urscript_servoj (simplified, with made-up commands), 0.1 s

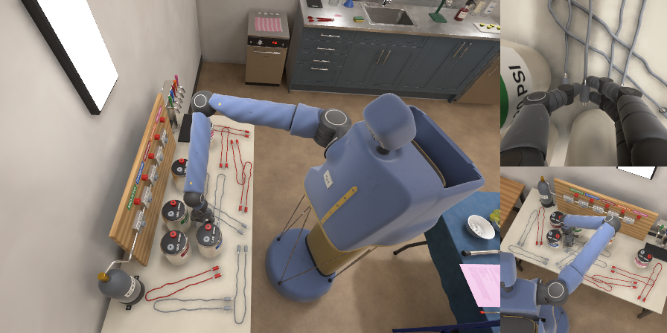R joints 88 36 -125 105 -62 -13 -10, 663 -264 62, 0 -13 -99, -97 22 -3, 9, tips 0 -15 176, 15 13 178, -15 20 177. Torso joints 815. Base. Camera 657 349 1460, -21 -53 -82, -95 29 6
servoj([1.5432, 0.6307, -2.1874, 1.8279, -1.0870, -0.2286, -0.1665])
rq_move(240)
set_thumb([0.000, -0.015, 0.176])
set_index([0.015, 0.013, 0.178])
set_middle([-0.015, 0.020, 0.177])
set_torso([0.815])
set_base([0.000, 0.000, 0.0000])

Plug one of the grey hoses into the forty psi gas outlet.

servoj([1.5489, 0.6630, -2.1709, 1.8516, -1.0792, -0.2069, -0.1489])
rq_move(255)
set_thumb([0.000, 0.009, 0.164])
set_index([0.015, -0.008, 0.168])
set_middle([-0.015, 0.001, 0.170])
